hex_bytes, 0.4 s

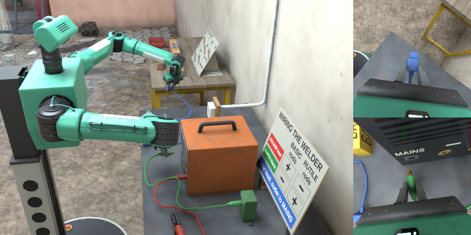R -66 1000 1432, 41 91 6, 13 0 -99, 21. L -51 906 1971, -24 91 35, 84 1 54, 27. Base. Camera 1089, -1 49 87, 100 1 0

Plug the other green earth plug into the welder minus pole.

7EB9248037F27FD815FD9800800800800800800FFF800800800
